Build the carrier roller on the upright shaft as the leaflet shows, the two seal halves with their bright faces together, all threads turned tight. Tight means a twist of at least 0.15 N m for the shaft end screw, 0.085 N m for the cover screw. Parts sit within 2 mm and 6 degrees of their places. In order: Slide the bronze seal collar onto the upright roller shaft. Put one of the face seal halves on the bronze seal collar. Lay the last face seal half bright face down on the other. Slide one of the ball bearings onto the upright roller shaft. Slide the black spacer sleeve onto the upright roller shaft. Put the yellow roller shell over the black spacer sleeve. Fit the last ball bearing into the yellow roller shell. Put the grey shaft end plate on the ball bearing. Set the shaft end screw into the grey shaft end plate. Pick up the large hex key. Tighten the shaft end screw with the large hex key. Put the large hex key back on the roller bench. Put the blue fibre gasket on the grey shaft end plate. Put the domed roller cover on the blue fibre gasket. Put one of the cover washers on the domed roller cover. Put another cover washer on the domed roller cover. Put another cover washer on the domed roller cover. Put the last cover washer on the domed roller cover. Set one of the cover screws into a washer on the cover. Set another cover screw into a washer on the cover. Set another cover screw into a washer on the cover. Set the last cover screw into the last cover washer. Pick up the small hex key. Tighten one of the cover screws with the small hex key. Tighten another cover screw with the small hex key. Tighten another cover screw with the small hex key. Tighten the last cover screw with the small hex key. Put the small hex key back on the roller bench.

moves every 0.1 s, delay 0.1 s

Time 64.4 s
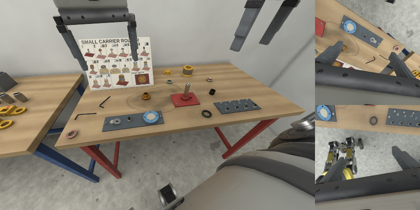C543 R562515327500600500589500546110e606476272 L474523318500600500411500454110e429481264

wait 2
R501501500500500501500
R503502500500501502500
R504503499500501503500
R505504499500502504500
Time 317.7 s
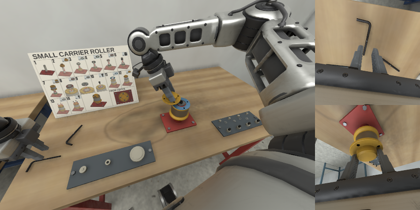C544 R520562334550587497507500600046e564506331 L402591288500600500479500598022e380521221

R523503498e520491493
R524504498500501500500e520490492
R517508499e511492494
R508511499e504492496
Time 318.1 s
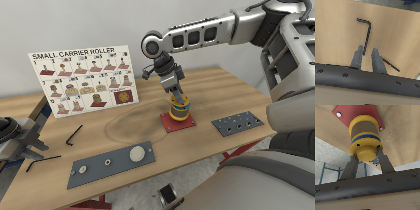C543 R529565333549587496508500600046e571502328 L402591288500600500479500598022e380521221

R502508500
hold
hold
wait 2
R500501500
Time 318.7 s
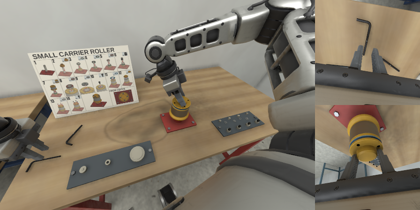C543 R529567333550587496508500600046e571501328 L402591288500600500479500598022e380521221

R500502500
R500502500
hold
hold
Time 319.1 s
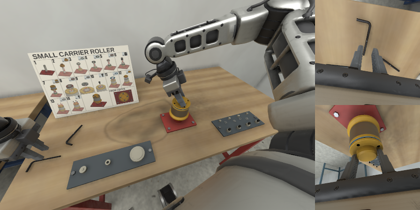C544 R529568334550587496508500600046e571501328 L402591288500600500479500598022e380521221

R500500499
hold
hold
R499499500
R499498500
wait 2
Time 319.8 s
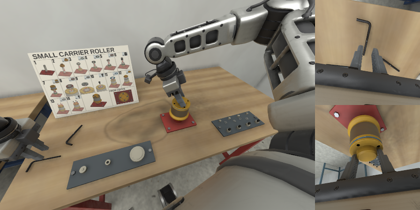C543 R529568333550587496508500600046e571501328 L402591288500600500479500598022e380521221

R500500500
R500501500
hold
hold
hold
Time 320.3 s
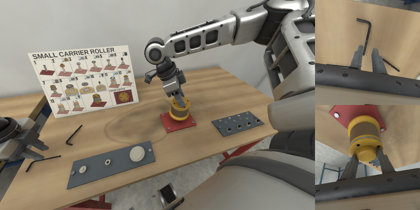C543 R529568333550587496508499600046e571501328 L402591288500600500479500598022e380521221

R500500500500500500512
hold
hold
hold
R500494500
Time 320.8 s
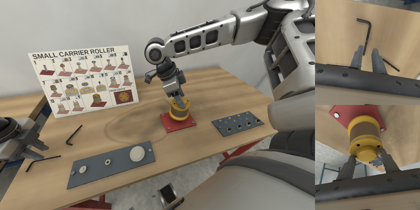C543 R529568333550587496508499600058e571501328 L402591288500600500479500598022e380521221

R500484500
R507486499500500502495
R521502498500500505500
R535516497500500509491
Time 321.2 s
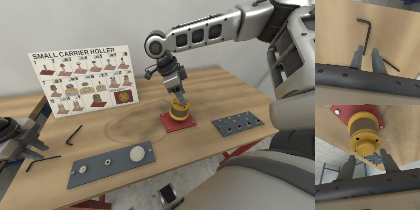C543 R532564333548588496508500600053e578501326 L402591288500600500479500598022e380521221

R545523496501500512500
R550526495501500514492
R551527495501500514500
R550526496501500514492
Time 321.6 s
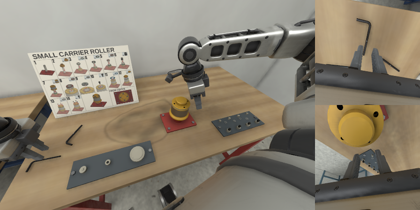C543 R551574332531595497508500600037e606516310 L402591288500600500479500598022e380521221

R550526496502500514500
R549526495501500513493
R549524495501500512500e524536431
R542520496501500511497e514523442
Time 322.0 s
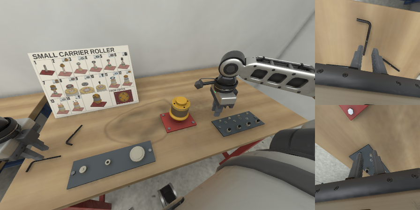C543 R572585330510599499508500600022e623536281 L402591288500600500479500598022e380521221

R531515497501500508500e506513461
R518509499501500504500e502508479
hold
hold
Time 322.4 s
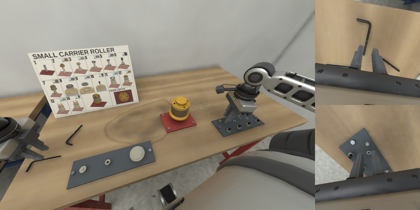C543 R584590329500600501508499600019e625540270 L402591288500600500479500598022e380521221

hold
R501508500499492500500
R501517500499484500500
R501519500500487500500
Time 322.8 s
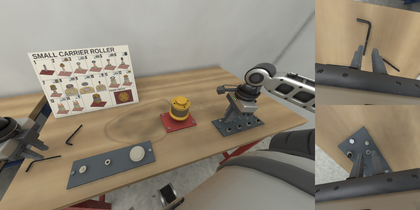C543 R584593329500600500500500600019e625539270 L402591288500600500479500598022e380521221

R500516500500494500500
R500509500500498500500
R500503500500499500497
R500501500500500500497
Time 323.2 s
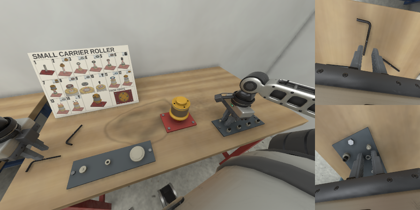C543 R584598329500600500490500600019e625538270 L402591288500600500479500598022e380521221

R500501500500500500497
hold
R500500499500500500497
hold
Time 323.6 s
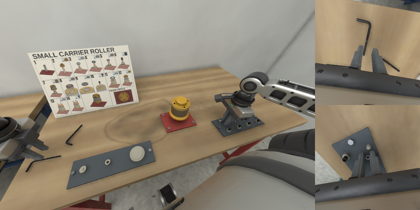C543 R584598329500600500490500600011e625538270 L402591288500600500479500598022e380521221

R500500500500501500497
hold
hold
hold
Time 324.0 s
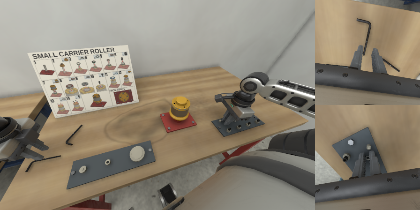C543 R584598329500600500491500600011e625538270 L402591288500600500479500598022e380521221

R500494500e499504499
R498486500
R487480501500499500500
R474477501500497500500
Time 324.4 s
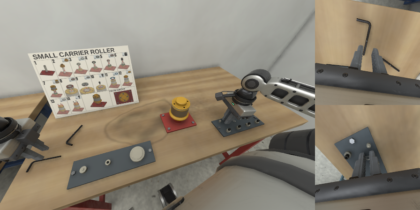C543 R582593329500600500491500600011e625539272 L402591288500600500479500598022e380521221

R463471502500496500500
R457466502500497500500
R454464502500497500500
R453464501499496500500
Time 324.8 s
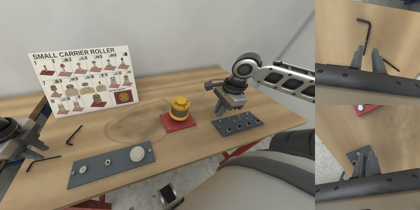C543 R564579330501600501485500599011e621532287 L402591288500600500479500598022e380521221

R453464501499496501500
R452466502500496501500
R449470503500496500500
R447476502500496500500e462464541
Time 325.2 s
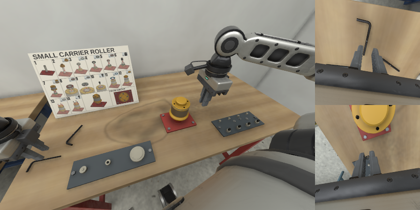C543 R543565330501600500479500598011e610519307 L402591288500600500479500598022e380521221

R446487502500496501500e460466535
R449498502500496501500
R461506501500496501500
R474509501
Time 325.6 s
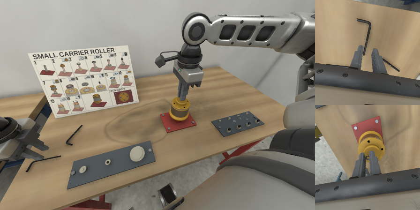C544 R522562331501600500474500596011e594508320 L402591288500600500479500598022e380521221

R488506501500499501500
hold
hold
hold
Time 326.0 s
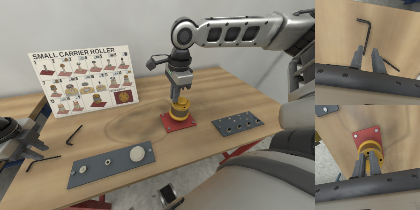C543 R519564331500600500473500596011e591507321 L402591288500600500479500598022e380521221

R500507500
R500513500
R500513500
R500509500
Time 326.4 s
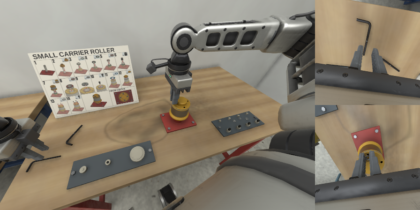C544 R519568331500600500473500596011e591509322 L402591288500600500479500598022e380521221

R500506500
R500504500
hold
hold
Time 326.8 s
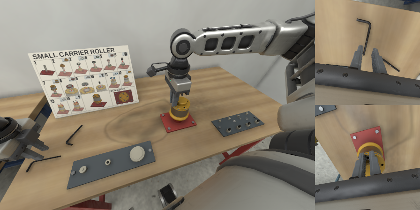C543 R519569331500600500473500596011e591509322 L402591288500600500479500598022e380521221

hold
R500500500500500500504
hold
hold
hold
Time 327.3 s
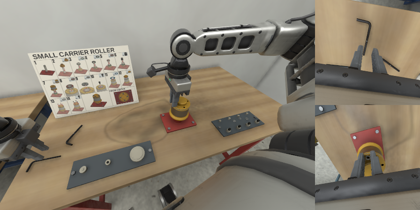C543 R519569331500600500473500596015e591509322 L402591288500600500479500598022e380521221

R500494500
R500485500
R508481500500502500500
R521484500500506499500
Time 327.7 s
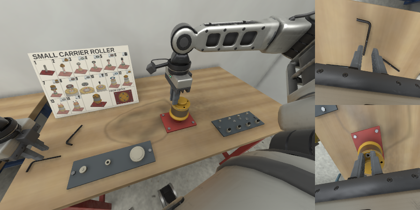C543 R520564331500600500474500597015e592508321 L402591288500600500479500598022e380521221

R536489500500510500500
R548494500500514500500
R555501500500516500500
R556508500500516499500
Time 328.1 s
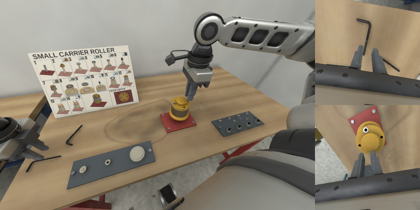C543 R539562331499600500493500600015e608516309 L402591288500600500479500598022e380521221

R554516501500516499500
R552522501500516499500
R551526500500515499503e520534458
R550528500500515499500e516533458
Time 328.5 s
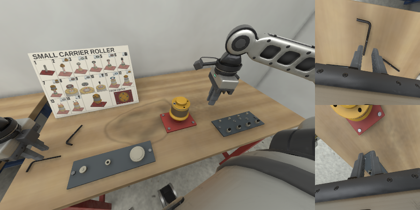C543 R562570332500600500516500599018e620530291 L402591288500600500479500598022e380521221

R548529501500514500500
R549529500500514500500
R548528500500514499500
R545527501500513499500
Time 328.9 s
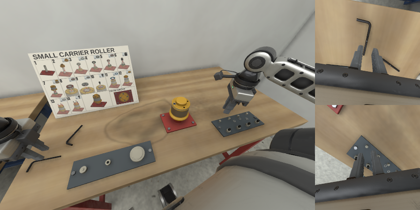C543 R583583332500600500537500593018e624540274 L402591288500600500479500598022e380521221

R538523501500511499500e501511478
R528516500500508500500
R516509500500505500500
hold
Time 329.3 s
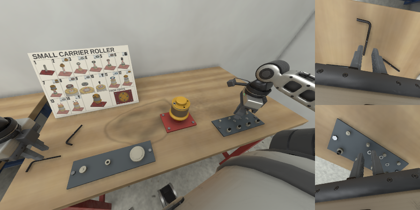C543 R595590332499600499548501588018e624543267 L402591288500600500479500598022e380521221

R501501500
hold
hold
R500509501
R500517501
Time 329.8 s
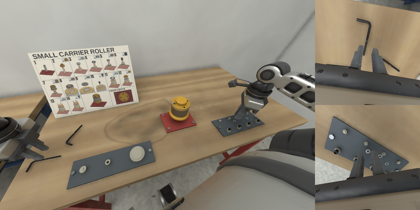C543 R596591332500600500548500587018e624543267 L402591288500600500479500598022e380521221

R500519500
R500516499
R500509500
hold
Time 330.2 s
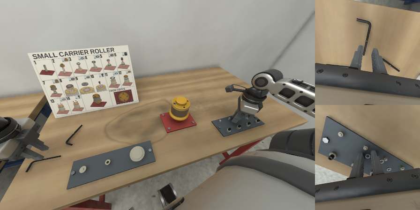C543 R596598332500600499548501587018e625543266 L402591288500600500479500598022e380521221

hold
R500501500501500500497
hold
R500501500500500500497
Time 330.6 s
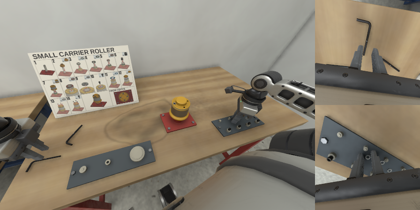C543 R596598332500600500548500587018e625543266 L402591288500600500479500598022e380521221

hold
hold
R500501500500500500497
hold
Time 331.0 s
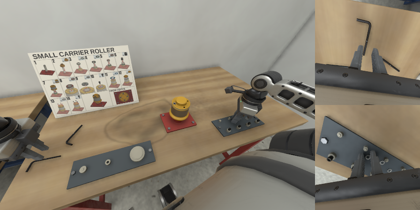C543 R596598332500600500548500588012e625543266 L402591288500600500479500598022e380521221

R500501500500500500497
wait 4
R500494500e499503500
R498487500500498500500e499502502
R486481499500487500500e500498506
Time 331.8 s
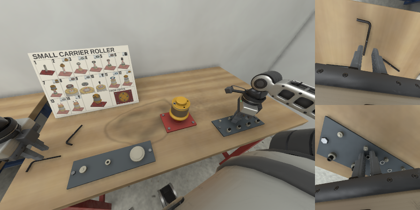C544 R596597332500600500548500588012e624544266 L402591288500600500479500598022e380521221

R473479497500473500500e500494512
R464476497500463500500e500491518
R460474497500459500500e499489524
R459473496500457500500e497487528
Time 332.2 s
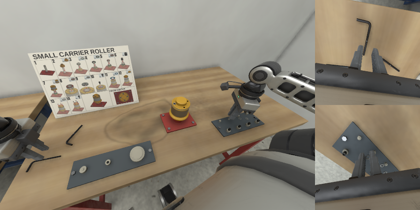C543 R584587331500600500508500600012e624540273 L402591288500600500479500598022e380521221

R459473496499457500500e496485531
R458474496499457500500e494483534
R458475496500457500500
R458476496500458501500
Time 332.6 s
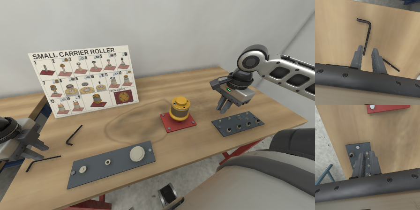C543 R566575329501600500446500584012e621532288 L402591288500600500479500598022e380521221

R459478496499458501500
R459480496499457500500
R459484496500457500500
R458488496500458501500
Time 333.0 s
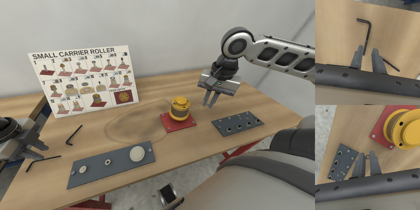C543 R548566327501600500406501535012e613521303 L402591288500600500479500598022e380521221

R460493496500459501500e474474528
R467497497500465501500
R475500498500474501500
R487501499499486500500
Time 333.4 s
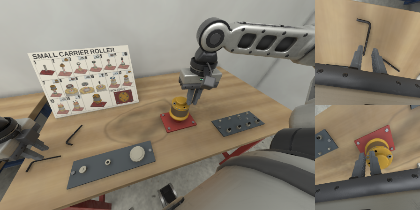C543 R532563325500600500402500480012e602512314 L402591288500600500479500598022e380521221

R496500500
R500500500
hold
R500501500
